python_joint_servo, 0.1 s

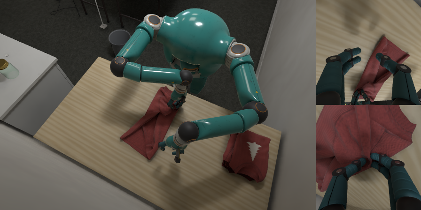R joints 123 32 -79 119 85 -92 -30, 370 37 30, 17 -5 -98, -79 59 -17, 10, tips 0 -14 145, 12 13 146, -12 13 147. L joints 117 55 -67 80 -85 86 -19, 629 111 116, 14 -18 -97, 31 -92 22, 34, tips 0 26 146, 12 -25 147, -12 -25 147. Torso joints 337. Base. Camera 823 135 950, -41 -18 -90, -43 90 1
right.servo_j([2.145, 0.566, -1.379, 2.078, 1.483, -1.599, -0.528])
right.gripper.move(0.010)
right.move_thumb(0.000, -0.014, 0.145)
right.move_index(0.012, 0.013, 0.146)
right.move_middle(-0.012, 0.013, 0.147)
left.servo_j([2.047, 0.967, -1.173, 1.394, -1.492, 1.505, -0.336])
left.gripper.move(0.034)
left.move_thumb(0.000, 0.026, 0.146)
left.move_index(0.012, -0.025, 0.147)
left.move_middle(-0.012, -0.025, 0.147)
torso.move(0.337)
base.move(0.000, 0.000, 0.000)

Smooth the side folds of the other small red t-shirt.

right.gripper.move(0.018)
right.move_thumb(0.000, -0.019, 0.146)
right.move_index(0.012, 0.018, 0.147)
right.move_middle(-0.012, 0.018, 0.147)
left.move_thumb(0.000, 0.026, 0.145)
left.move_index(0.012, -0.024, 0.147)
